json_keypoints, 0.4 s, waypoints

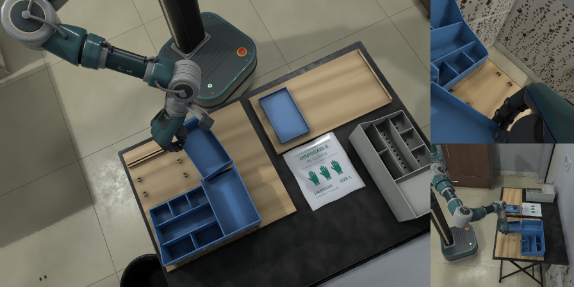R 420 -457 88, 13 6 -99, -21 -97 -9, 0, tips 15 40 124, 24 52 125, 7 52 125, -10 43 56, -22 41 51. Base. Camera 750 -540 1004, -27 15 -95, 74 67 -10
{"arm": {"points": [404.6, -463.7, 207.2, 422.2, -446.8, 89.3, 418.1, -466.3, 87.6], "thumb": [14.9, 39.7, 123.9], "index": [24.1, 52.3, 124.8], "middle": [7.4, 51.5, 125.3], "ring": [-9.8, 43.3, 56.0], "little": [-22.2, 41.4, 50.5]}, "base": [0.0, 0.0, 0.000]}

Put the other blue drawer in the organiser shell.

{"arm": {"points": [408.5, -463.8, 207.3, 426.7, -447.9, 89.3, 421.4, -467.1, 87.6], "thumb": [13.9, 56.8, 117.4], "index": [22.3, 45.8, 122.2], "middle": [5.5, 42.4, 120.3], "ring": [-10.0, 42.5, 55.6], "little": [-21.9, 41.4, 50.4]}}
